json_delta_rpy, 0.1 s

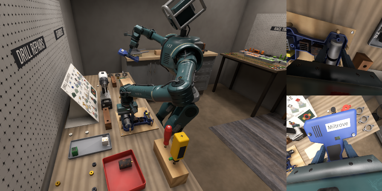R 404 -224 300, 41 0 -91, 0 -100 0, 57. L 371 337 41, 1 -1 -100, 95 30 1, 46. Base. Camera 300 984 592, -2 -87 -50, -100 1 3

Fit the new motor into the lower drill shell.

{"right": {"grip": 0.43}, "left": {"position": {"x": 0.0, "y": 0.0, "z": 8.8}, "rotation": {"roll": 0.1, "pitch": 0.5, "yaw": -0.4}, "grip": 0.42}}
